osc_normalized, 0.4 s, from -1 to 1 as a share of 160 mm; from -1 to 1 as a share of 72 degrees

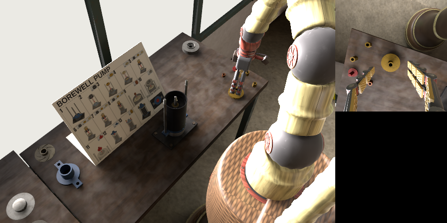R 309 -428 73, 0 0 -100, -22 98 0, 94. Base. Camera 82 470 1060, 33 -49 -81, -84 -55 -1

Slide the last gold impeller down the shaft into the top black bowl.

[-0.002, -0.010, -0.147, 0.000, 0.000, 0.000, 0.18, 0.000, 0.000, 0.000]
